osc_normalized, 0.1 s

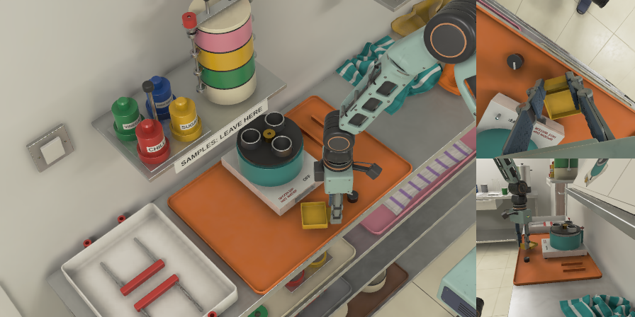R 429 105 62, 0 0 -100, -75 66 0, 39. Base. Camera -203 831 1474, 50 -37 -78, -66 -75 -7

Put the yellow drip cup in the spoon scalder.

[-0.019, 0.005, 0.002, 0.001, 0.005, -0.193, 0.49, 0.000, 0.000, 0.000]
